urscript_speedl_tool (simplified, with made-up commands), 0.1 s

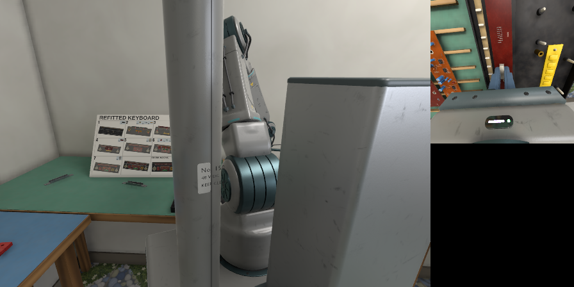R 186 412 767, 1 100 0, -4 0 -100, 8. Base. Camera 445, 0 30 95, 100 -1 0

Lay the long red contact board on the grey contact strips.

speedl(in_tool([0.000, 0.001, 0.000, 0.07, -0.03, 0.00]), a=5)
rq_move(202)
set_base([0.000, 0.000, 0.00])
